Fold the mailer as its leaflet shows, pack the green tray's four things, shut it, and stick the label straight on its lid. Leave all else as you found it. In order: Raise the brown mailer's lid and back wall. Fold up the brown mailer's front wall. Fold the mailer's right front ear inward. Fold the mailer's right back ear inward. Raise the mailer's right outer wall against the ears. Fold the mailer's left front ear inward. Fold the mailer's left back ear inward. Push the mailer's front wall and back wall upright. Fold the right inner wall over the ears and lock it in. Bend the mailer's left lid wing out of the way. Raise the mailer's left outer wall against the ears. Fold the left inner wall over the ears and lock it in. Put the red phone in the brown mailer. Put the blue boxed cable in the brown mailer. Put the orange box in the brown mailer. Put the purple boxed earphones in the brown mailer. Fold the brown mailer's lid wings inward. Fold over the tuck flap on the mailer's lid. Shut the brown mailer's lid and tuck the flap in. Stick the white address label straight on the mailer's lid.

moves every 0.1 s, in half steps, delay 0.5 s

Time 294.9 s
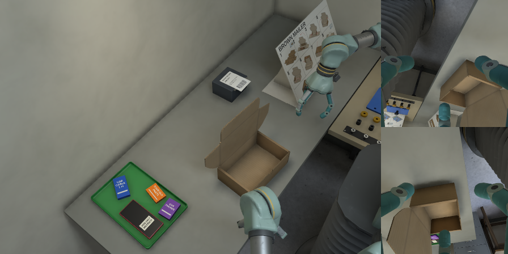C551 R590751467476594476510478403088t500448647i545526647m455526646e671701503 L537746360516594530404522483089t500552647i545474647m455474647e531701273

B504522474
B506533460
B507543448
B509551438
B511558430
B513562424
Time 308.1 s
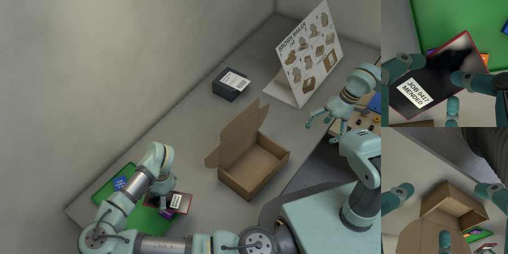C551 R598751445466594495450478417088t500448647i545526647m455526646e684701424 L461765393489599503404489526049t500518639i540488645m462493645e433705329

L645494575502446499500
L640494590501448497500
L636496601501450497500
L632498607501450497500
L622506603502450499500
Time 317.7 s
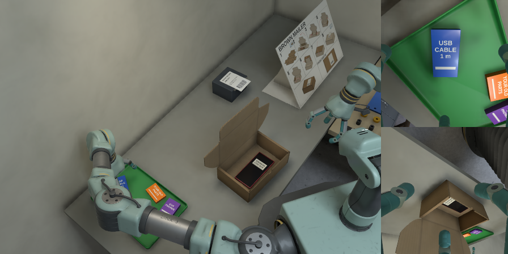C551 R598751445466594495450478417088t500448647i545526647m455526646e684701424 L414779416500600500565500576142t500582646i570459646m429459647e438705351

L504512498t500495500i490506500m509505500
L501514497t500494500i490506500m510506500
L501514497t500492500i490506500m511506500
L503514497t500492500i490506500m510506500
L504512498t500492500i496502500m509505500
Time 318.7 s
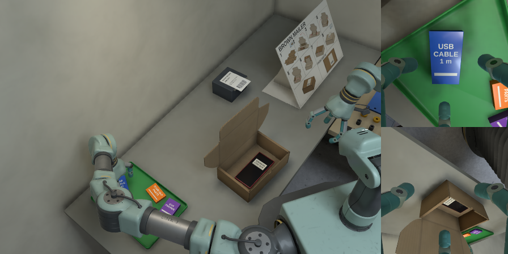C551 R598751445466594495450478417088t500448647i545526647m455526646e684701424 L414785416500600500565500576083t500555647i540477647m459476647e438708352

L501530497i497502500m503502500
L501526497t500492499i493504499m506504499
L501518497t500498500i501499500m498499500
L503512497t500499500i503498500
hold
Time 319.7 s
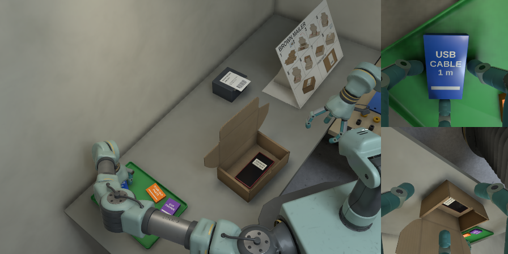C551 R598751445466594495450478417088t500448647i545526647m455526646e684701424 L414794416500600500565500576066t500542647i535480646m464480646e439713353

Lt500488500i490506500m510505500
Lt500498499i498501499m502501499
L501500497t500495497i493505497m507504497
Lt500491496i488508495m512507495
Li487508496
hold
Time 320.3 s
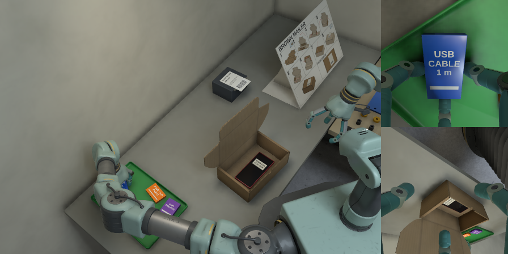C551 R598751445466594495450478417088t500448647i545526647m455526646e684701424 L414794416500600500565500576054t500535647i531482647m469483647e439713353

Lm510506497
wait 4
L501490497
L501480497
L501464497
L502446499
L504422498
L504406498
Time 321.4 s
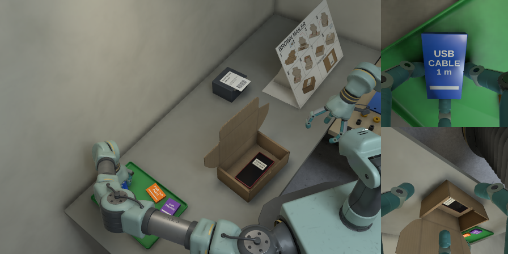C551 R598751445466594495450478417088t500448647i545526647m455526646e684701424 L414794416500600500565500576052t500534646i530483646m471484646e439713353

L504422498e501456497
hold
hold
hold
hold
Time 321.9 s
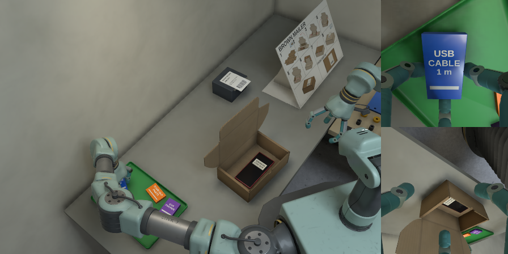C551 R598751445466594495450478417088t500448647i545526647m455526646e684701424 L414787416500600500565500576052t500534646i529483646m471484646e438709352

Li489508496m511505497
L509486496
L522470491
L548460484500488500500
L579460475500464500500
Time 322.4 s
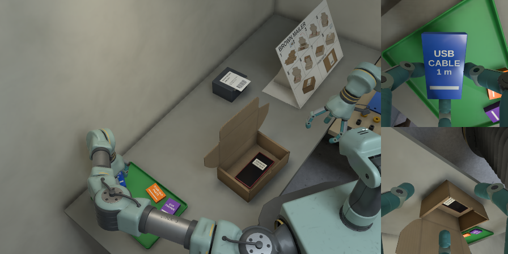C551 R598751445466594495450478417088t500448647i545526647m455526646e684701424 L414778416500600500565500576052t500534646i529483646m471484646e438704351

L613468465500442500500
L642476457500428500500
L660482452500424500500
L669484448500422500500
L671486447500420500500
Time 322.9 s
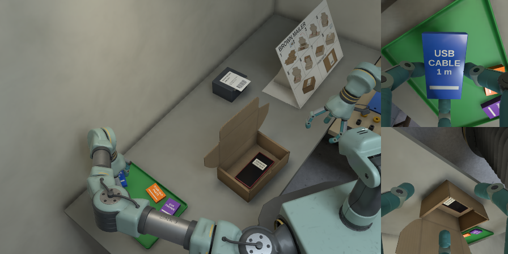C551 R598751445466594495450478417088t500448647i545526647m455526646e684701424 L416776416500600500565500576052t500534646i530483646m471483646e437702349

L673488446500420500500
L671488451502420499500
L668488457501420497500
L664488467501420497500e519502570
L660490482499418498500e528504597
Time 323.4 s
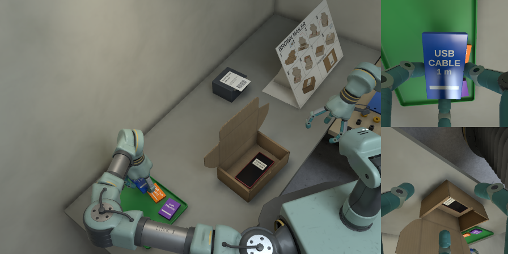C551 R598751445466594495450478417088t500448647i545526647m455526646e684701424 L443770408499600500525500597052t500534646i530483646m471483646e435701338

L653490502499424498500
L646492523499432498500
L640494543499440498500
L635496562500446500500
L629496580500448500500i489509496m509506498
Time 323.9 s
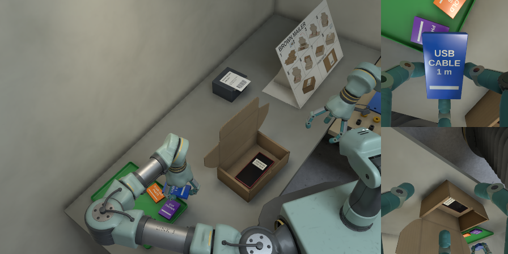C551 R598751445466594495450478417088t500448647i545526647m455526646e684701424 L477769399499600501471499596052t500534646i530483646m471483646e435702342

L626496592500448500500
L622498598502448499500
L616502599502448499500
L606510590502450499500
L591518581502450499500
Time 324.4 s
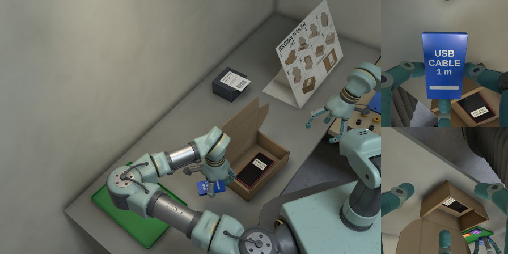C551 R598751445466594495450478417088t500448647i545526647m455526646e684701424 L505768404499600500432500573052t500534646i530483646m471483646e446704368

L575528568502458499500
L560538555
L544548542
L530560529
L516568517
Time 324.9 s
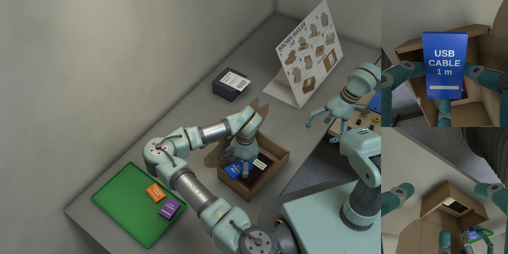C551 R598751445466594495450478417088t500448647i545526647m455526646e684701424 L529768423499600500411500545052t500534646i530483646m471484646e467708392

L506576508
L502572504
L498560501
L497544499
L499528498
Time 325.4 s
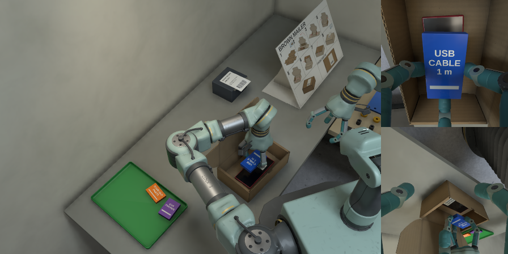C551 R598751445466594495450478417088t500448647i545526647m455526646e684701424 L542776435500600500404500528052t500534646i530483646m471484646e480715400

L498516496
hold
hold
hold
Lt500495499i494504498m505503499
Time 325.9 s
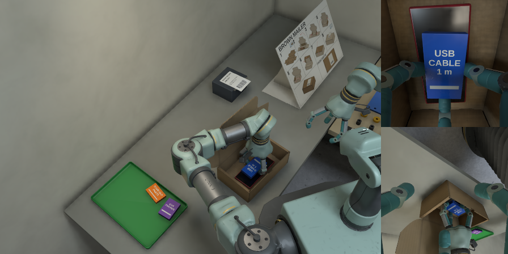C551 R598751445466594495450478417088t500448647i545526647m455526646e684701424 L543790436500600500404500528052t500534646i530483646m471484646e483724400

Lt500501500i500500501m501500500
Lt500501500i501499500m499499500
Lt500502500i502499500m497499500
Lt500503500i504498500m496498500
Lt500503500m496498500
Li504498500m496498500
hold
